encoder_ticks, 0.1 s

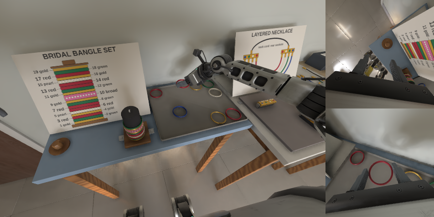R joints 62 50 -68 82 -97 43 -15, 610 -220 73, 55 45 -71, 63 -77 1, 67. L joints 127 78 -111 115 -77 100 -98, 357 354 227, 0 0 -100, 70 -71 0, 60. Torso joints 381. Base. Head -11 48. Camera 117 -16 452, 65 -13 -75, -20 -98 0
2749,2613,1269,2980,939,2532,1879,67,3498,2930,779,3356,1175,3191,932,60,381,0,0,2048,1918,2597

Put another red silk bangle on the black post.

2774,2647,1264,3088,943,2569,1911,62,3498,2930,779,3356,1175,3191,932,60,381,0,0,2048,1918,2597
